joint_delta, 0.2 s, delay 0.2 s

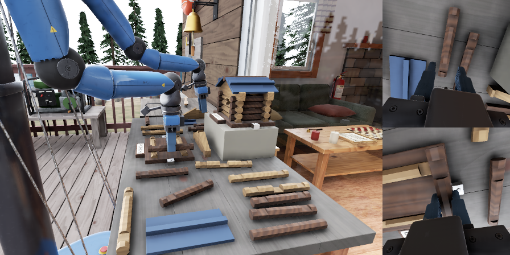R joints -34 5 82 -1 -87 34, 396 -7 57, -1 -1 -100, 0 -100 1, 22. L joints 16 29 55 3 -75 -17, 613 360 104, 15 0 -99, -1 -100 0, 37. Torso joints 831. Base. Camera 314 -715 362, 20 93 -31, 98 -21 2

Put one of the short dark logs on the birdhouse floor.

R470514473503520531478 L499515451503546499500 B500500500
